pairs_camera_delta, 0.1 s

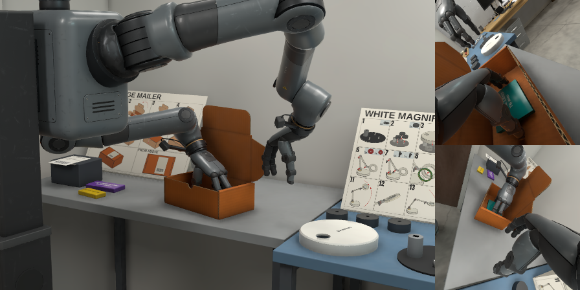R 156 72 1551, 0 98 20, -46 -18 87, 73, tips 17 2 123, 28 91 125, 6 92 125, -13 40 67. L -24 152 1727, 1 98 19, -76 -12 64, 96, tips 17 12 122, 29 -105 124, 6 -107 125, -13 -40 66. Base. Camera 494, 1 -98 -19

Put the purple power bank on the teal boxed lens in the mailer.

R: position x=+0 y=+0 z=+0 grip=-1 thumb thumb_x=+0 thumb_y=+0 thumb_z=+0 index index_x=+0 index_y=+0 index_z=+0 middle middle_x=+0 middle_y=+0 middle_z=+0 ring ring_x=+0 ring_y=+0 ring_z=+0 | L: position x=+0 y=-2 z=-1 thumb thumb_x=+0 thumb_y=+1 thumb_z=+0 index index_x=+0 index_y=+0 index_z=+0 middle middle_x=+0 middle_y=+0 middle_z=+0 ring ring_x=+0 ring_y=+0 ring_z=+1 | base forward=+0 left=+0 turn_left=+0.0
